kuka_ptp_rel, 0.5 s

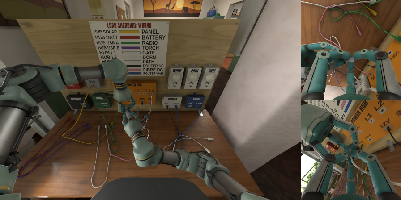R joints 42 8 -75 115 -17 -77 -100, 523 128 224, 89 44 9, 16 -11 -98, 1, tips 0 -8 146, 7 5 146, -8 5 147. L joints 107 28 -103 88 135 -103 -40, 548 145 221, 3 1 -100, 64 76 3, 11, tips 0 14 132, 10 -2 131, -13 -9 133. Torso joints 358. Base. Head 0 36. Camera 114 1 608, 81 0 -59, 0 -100 0

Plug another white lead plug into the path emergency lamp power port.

R: GRIP(8.7)
L: GRIP(26.5)
L: SET_thumb({thumb_x 0.0, thumb_y 6.9, thumb_z 0.4})
L: SET_index({index_x 8.0, index_y -6.4, index_z 1.0})
L: SET_middle({middle_x -6.9, middle_y -3.3, middle_z -0.5})
